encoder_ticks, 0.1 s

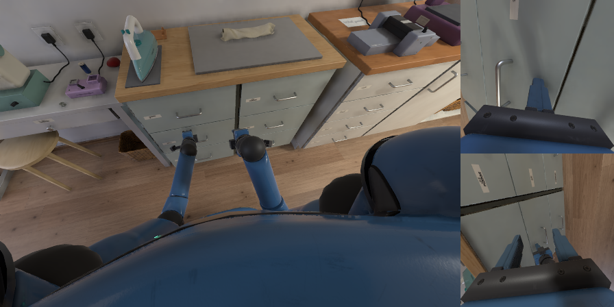R joints -22 -5 146 -14 -100 -76, 446 -127 724, 67 1 -74, -74 0 -67, 60. L joints -17 10 80 -27 -35 -59, 674 96 538, 87 1 -50, 50 0 87, 0. Torso joints 367. Base. Camera 91 -15 1274, 47 -11 -88, -23 -97 0
1801,1991,3707,1886,908,1183,60,1857,2166,2963,1743,1650,1376,0,367,0,0,2048

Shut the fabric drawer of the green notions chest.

1804,1993,3703,1889,908,1182,60,1859,2177,2944,1745,1658,1374,0,367,0,0,2048
